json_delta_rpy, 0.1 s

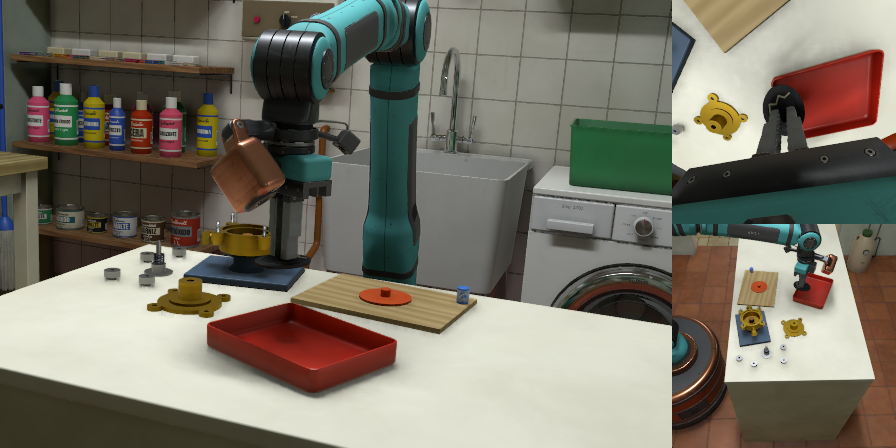R 701 186 111, -1 -1 -100, 22 98 -1, 9. Camera 1495 763 351, -83 -52 -21, -54 84 6

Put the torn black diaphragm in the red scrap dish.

{"arm": {"position": {"x": 10.3, "y": 12.0, "z": -17.4}, "grip": 0.07}}
